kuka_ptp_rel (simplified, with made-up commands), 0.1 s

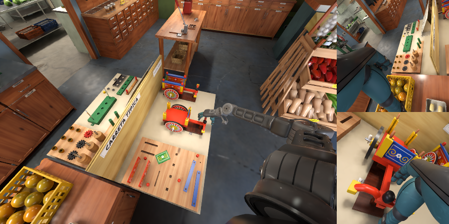R joints -39 60 13 81 104 -31 -58, 334 -608 994, 0 -2 -100, 97 25 -1, 84, tips 14 -3 125, 23 96 126, 6 96 125, -10 40 66. L joints 37 78 6 113 98 -97 2, 420 402 1542, 0 0 -100, -88 47 0, 96, tips 15 12 123, 21 -106 124, 4 -106 125, -13 -107 122. Torso joints 731. Base. Head -48 55. Camera 209 -53 1805, 39 -43 -82, -74 -67 0

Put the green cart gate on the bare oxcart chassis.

R: PTP_REL {A1 -4.32, A2 1.22, A3 1.86, A4 4.07, A5 -2.37, A6 2.81, A7 5.57}
R: GRIP(84.3)
L: PTP_REL {A1 0.14, A2 0.07, A3 -0.10, A4 -0.09, A5 0.03, A6 -0.03, A7 -0.08}
